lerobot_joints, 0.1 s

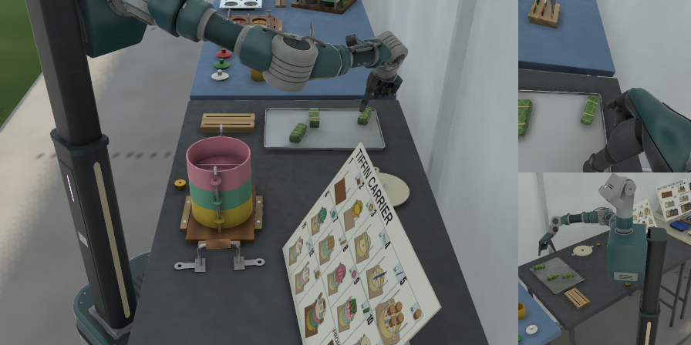R joints 48 66 -56 69 102 -54 -23, 564 -415 104, -15 21 -97, 96 28 -8, 64, tips 15 -7 125, 15 100 125, 6 43 74, -10 40 66, -22 40 59. Torso joints 774. Base. Camera -622 -1247 867, 55 60 -58, 73 -69 -1
{"j1.pos": 48.0, "j2.pos": 66.3, "j3.pos": -55.6, "j4.pos": 69.0, "j5.pos": 102.2, "j6.pos": -53.8, "j7.pos": -22.5, "grip.pos": 67, "thumb_x.pos": 14.8, "thumb_y.pos": -6.9, "thumb_z.pos": 124.5, "index_x.pos": 15.0, "index_y.pos": 100.4, "index_z.pos": 125.4, "middle_x.pos": 6.1, "middle_y.pos": 43.5, "middle_z.pos": 74.1, "ring_x.pos": -9.9, "ring_y.pos": 40.0, "ring_z.pos": 65.7, "little_x.pos": -21.7, "little_y.pos": 39.5, "little_z.pos": 59.1, "t1.pos": 774.1, "forward.pos": 0.0, "left.pos": 0.0, "turn_left.pos": 0.0}

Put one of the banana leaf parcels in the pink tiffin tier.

{"j1.pos": 49.1, "j2.pos": 57.8, "j3.pos": -54.2, "j4.pos": 60.3, "j5.pos": 103.6, "j6.pos": -54.9, "j7.pos": -33.0, "grip.pos": 66, "thumb_x.pos": 14.8, "thumb_y.pos": -6.4, "thumb_z.pos": 124.5, "index_x.pos": 14.9, "index_y.pos": 100.6, "index_z.pos": 125.3, "middle_x.pos": 6.7, "middle_y.pos": 43.4, "middle_z.pos": 74.2, "ring_x.pos": -10.0, "ring_y.pos": 40.0, "ring_z.pos": 66.3, "little_x.pos": -21.5, "little_y.pos": 39.6, "little_z.pos": 59.1, "t1.pos": 774.2, "forward.pos": 0.0, "left.pos": 0.4, "turn_left.pos": 0.0}
